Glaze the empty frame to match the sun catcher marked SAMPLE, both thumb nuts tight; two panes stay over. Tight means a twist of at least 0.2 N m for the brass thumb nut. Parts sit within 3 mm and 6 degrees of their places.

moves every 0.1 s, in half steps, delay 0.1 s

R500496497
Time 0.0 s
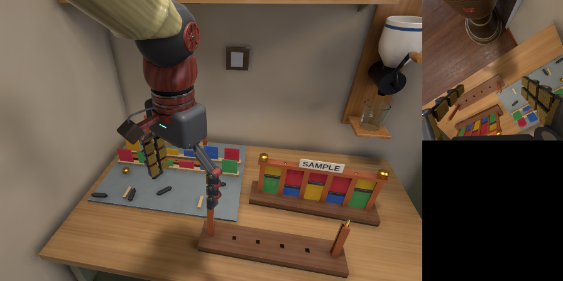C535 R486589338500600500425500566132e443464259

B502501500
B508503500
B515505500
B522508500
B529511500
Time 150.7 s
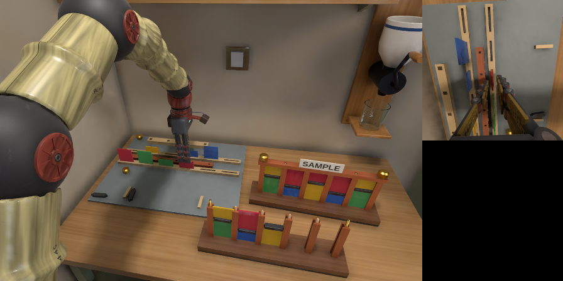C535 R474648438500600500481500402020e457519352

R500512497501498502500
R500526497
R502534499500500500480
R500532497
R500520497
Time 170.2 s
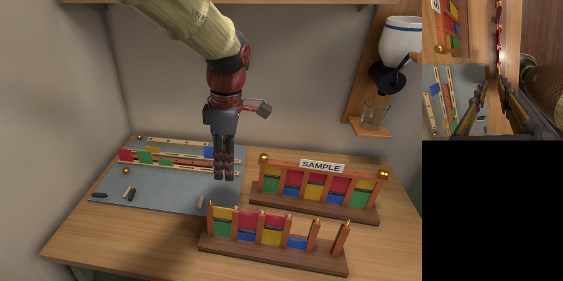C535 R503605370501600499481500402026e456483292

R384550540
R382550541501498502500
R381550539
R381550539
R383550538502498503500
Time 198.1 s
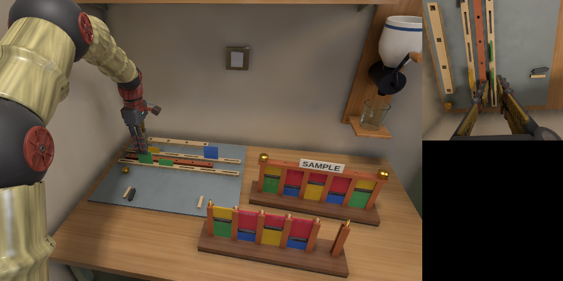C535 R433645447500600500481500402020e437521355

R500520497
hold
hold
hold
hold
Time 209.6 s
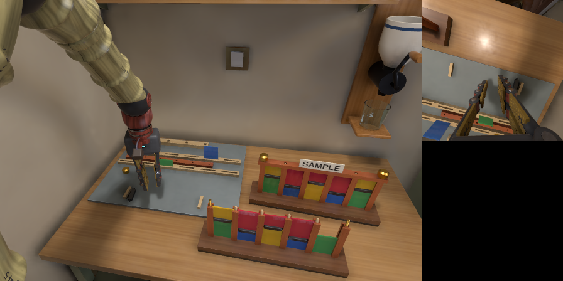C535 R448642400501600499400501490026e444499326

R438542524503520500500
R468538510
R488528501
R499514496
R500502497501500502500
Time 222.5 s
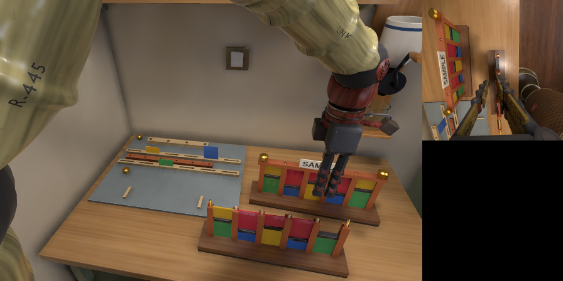C535 R559605357502600500479501402020e482491300

R398518584
R399524583
R399526583
R401526582
R401526582
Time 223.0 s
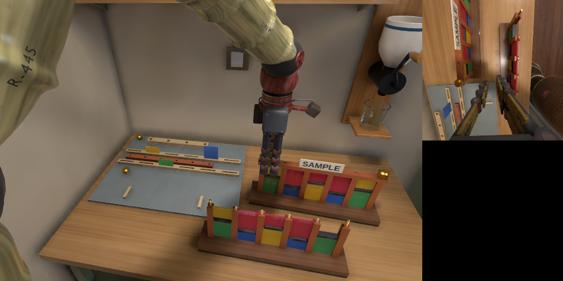C535 R533610380502600499480500402020e473491308

R402524583
R402526583
R402526583
R401526582502498503500
R401526582
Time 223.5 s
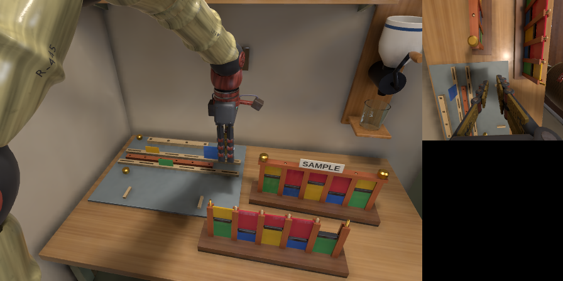C535 R507617403502600499480500402020e466495321

R401526582
R402524583
R402524583
R400524584
R400526584
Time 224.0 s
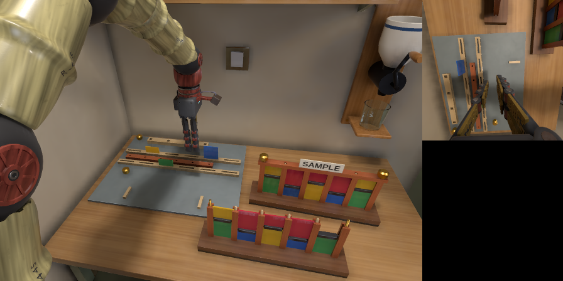C535 R481624425501600499480499402020e458503336

R401526582
R403526580
R402524583
R402526583
R405528581
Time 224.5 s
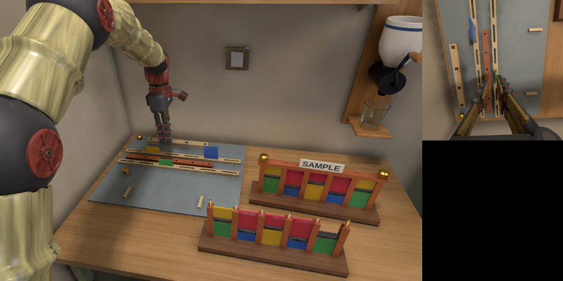C535 R455631448501600499480499402020e447517353

R414534572504498502500
R441548549
R471556521
R492548503
R499530498
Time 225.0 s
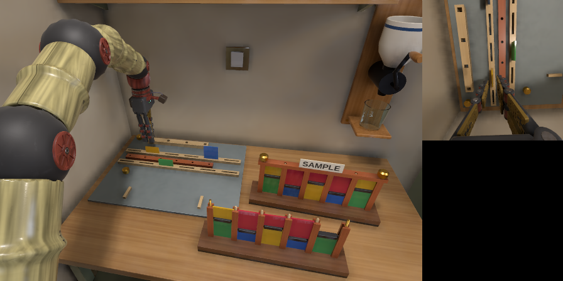C535 R436643464501600500481500402020e439533365

R500512497
hold
hold
hold
hold
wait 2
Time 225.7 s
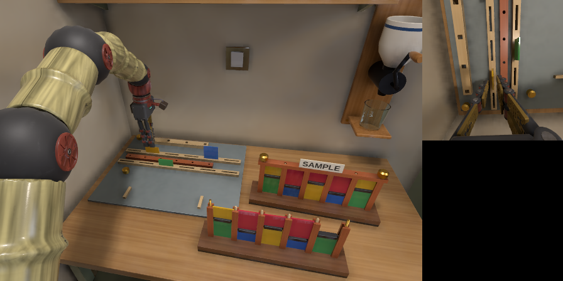C535 R436647464500600501481501402020e439535366

R502496496
hold
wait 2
R501502494
R501512494498500501500
R502526496
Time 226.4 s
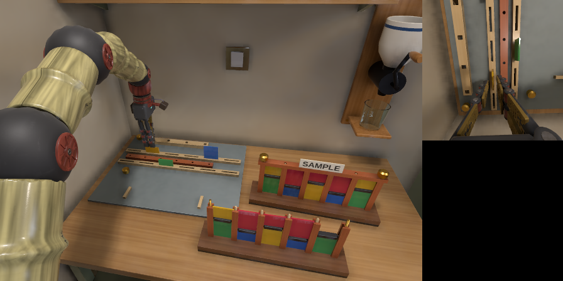C535 R437648464500600501481501402020e439535366

R502534499500500500480
R500530497
R499518496
R499506496
hold
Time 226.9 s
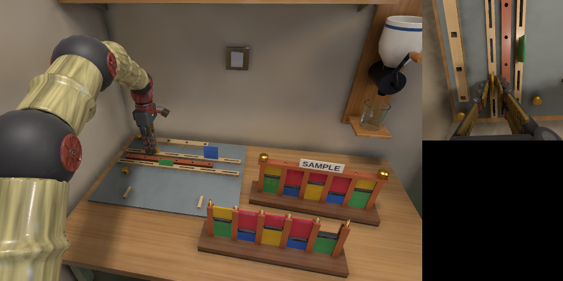C535 R437656464500600500481500402020e439539368

hold
hold
hold
hold
R500482497
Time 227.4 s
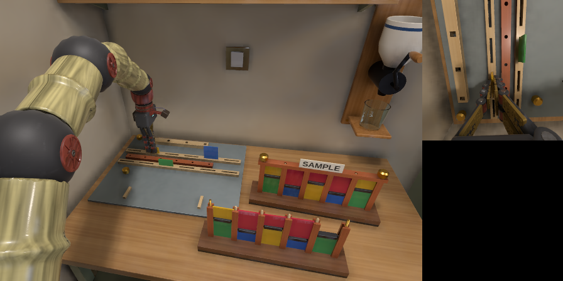C535 R437656464500600500481500402004e439540368

R501462494
R503430493
R509408489
R538408466
R568428440
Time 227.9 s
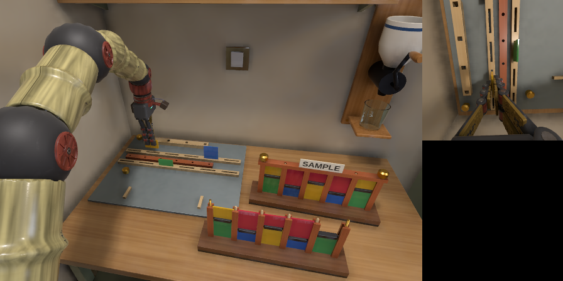C535 R438644463500600501481501402004e439532365

R589450421
R598466414
R601476410497502500500
R601480410
R601478410
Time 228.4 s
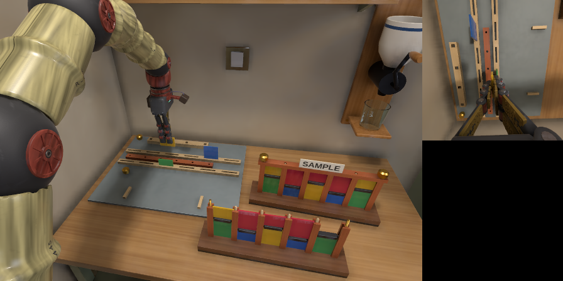C535 R460632443499600501481501402004e450514349

R601478410
R601478410
R602480409
R602478409
R602478409
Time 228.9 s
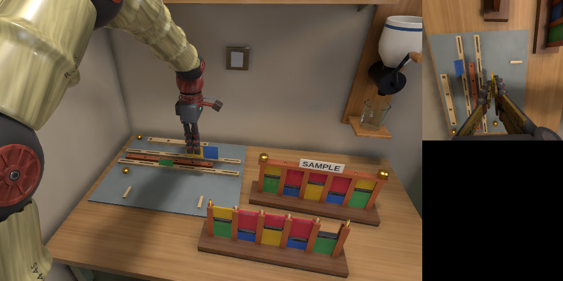C535 R487627420499600501480501402004e461503333

R602478412
R602478412
R601480410
R602480409499502498500
R602478409
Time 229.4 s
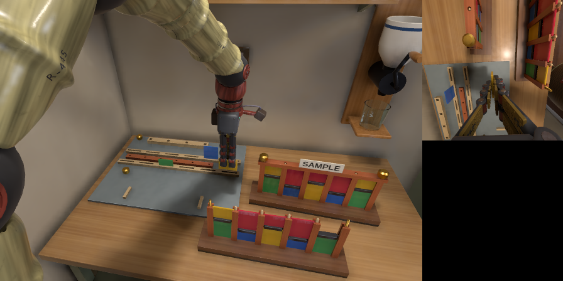C535 R513622397499600501480500402004e470496319

R603478411
R603480411
R603480411
R603480411
R603478411
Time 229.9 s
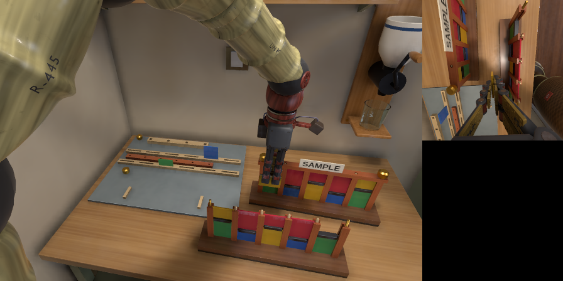C535 R540617374499600501479501402004e478494308

R599480411
R595480416
R582484428
R565490442
R536504468
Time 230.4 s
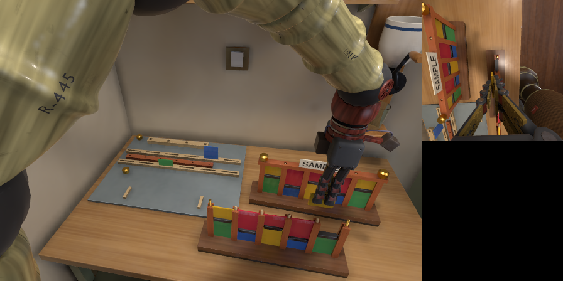C535 R565613352499600501479500402004e488494300

R514514488
hold
R498502501
hold
hold
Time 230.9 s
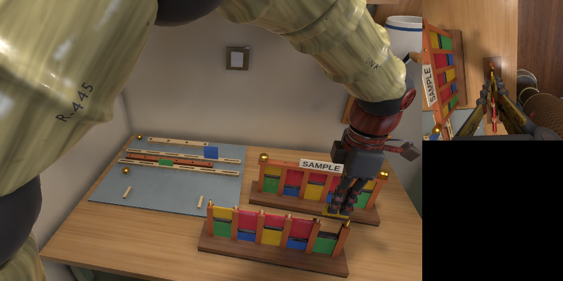C535 R570615348500600500480500402004e491496300

hold
hold
R496496501
R496498501
hold
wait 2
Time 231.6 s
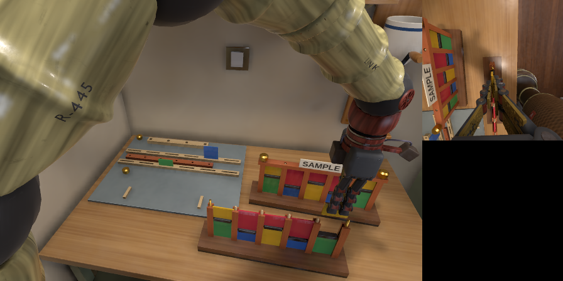C535 R570615348500600500480500402004e491496300

R499504498
R499512498
R498518497
R499520498
R497522500500502497500
R497524500
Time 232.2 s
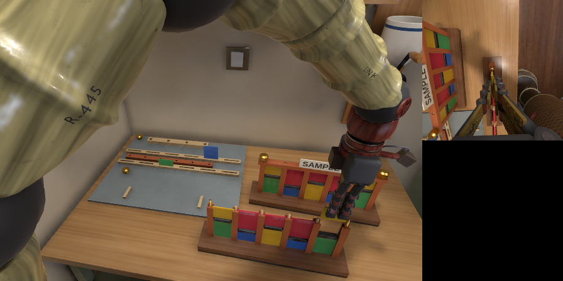C535 R570619348500600500480500402004e492497301

R496530498
R498536497
R499538498
R499534498
R497524500
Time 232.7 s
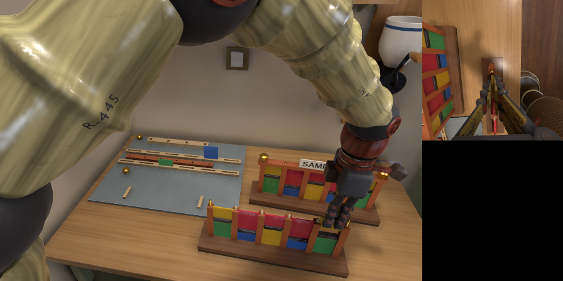C535 R570629348501600500479500402004e495500303

R497514500
hold
hold
hold
R499502498500500500510
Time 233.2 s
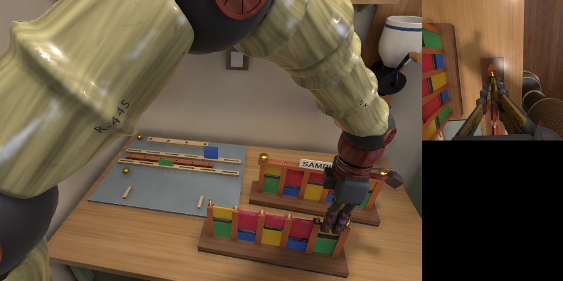C535 R570632348501600500479500402004e496502304

hold
hold
hold
hold
R496494498
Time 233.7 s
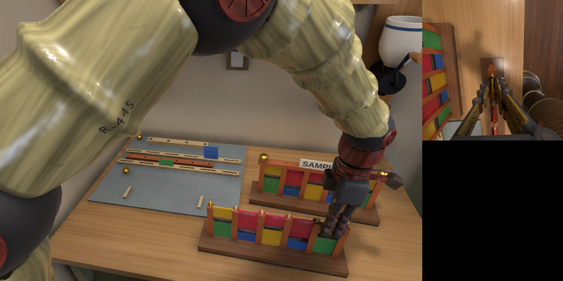C535 R570633348501600500479500402016e497502304

hold
hold
hold
R499482498
R497464500
R497432500
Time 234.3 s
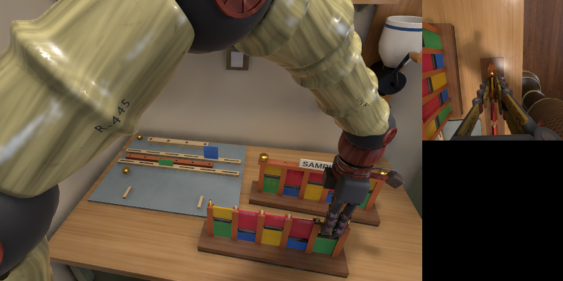C535 R570631348501600500479500402016e496502303

R492412503500500500509
R472408520
R447426542
R421462565
R404496579
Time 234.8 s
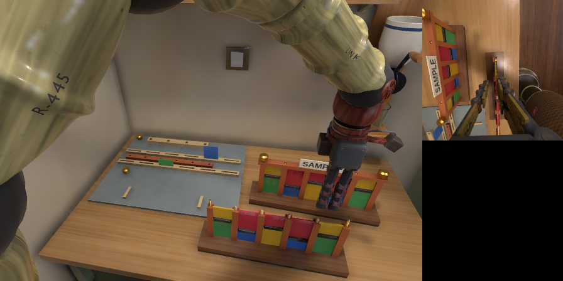C535 R563612354502600500479501402024e486494300

R396518582500498503500
R397526579
R400530580
R398530581
R398528581
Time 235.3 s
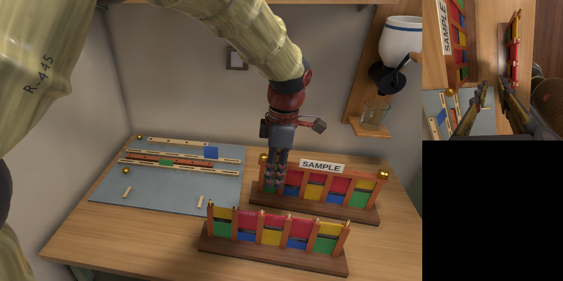C535 R536618376501600499479499402025e477493308

R400528580
R399530578
R400530580
R400530580
R401530579
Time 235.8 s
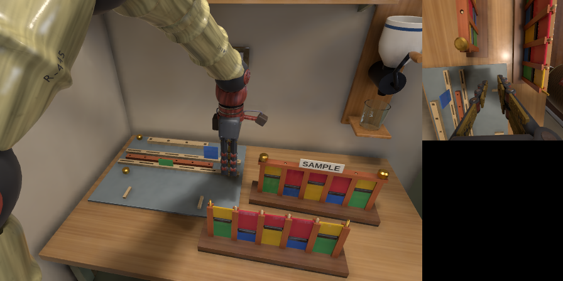C535 R509626398501600499479499402025e469497320

R401528579
R400528580
R400530580
R400530580
R401530582501498502500
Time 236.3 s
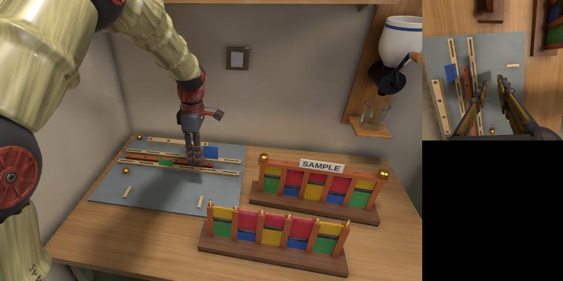C535 R483634420501600499479499402025e460504335

R401528582
R401530582
R401528579
R403528578
R408528574
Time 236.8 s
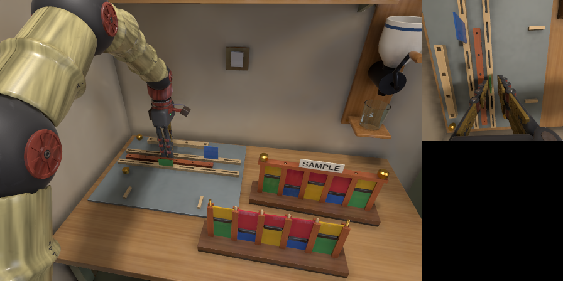C535 R456642442501600499480499402025e449517351

R427534556
R450536540
R477532519
R493524505
R500512497
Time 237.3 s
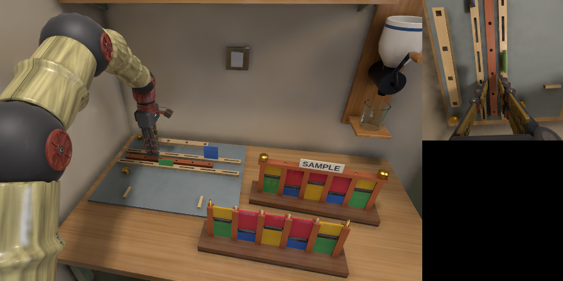C535 R442651454501600499480499402025e441529362

R500500497503500500500
hold
R500496497
hold
hold
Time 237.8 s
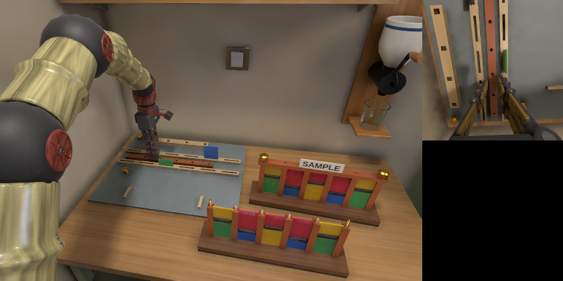C535 R442653454500600500480500402025e441530362

R502496496
hold
R502496496
hold
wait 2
R499502496
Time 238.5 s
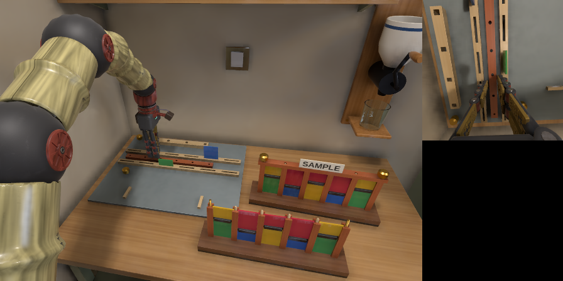C535 R442653454500600500480500402025e442530362

R499508496
R499516496
R499520498
R499520498
R500514497
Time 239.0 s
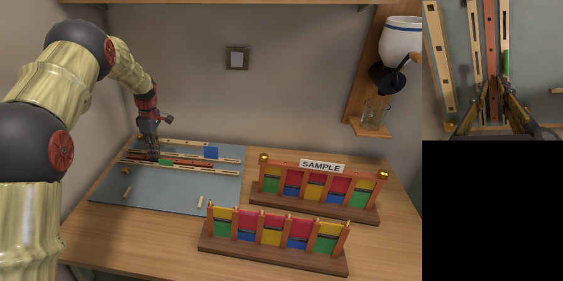C535 R442657453500600500480500402025e442532363

hold
hold
R499500496501500502488
hold
hold
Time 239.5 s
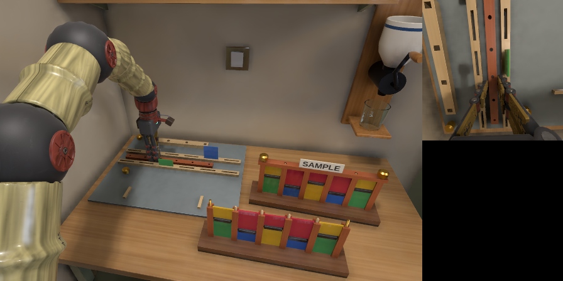C535 R442658454500600500480500402025e442533363

hold
hold
hold
hold
hold
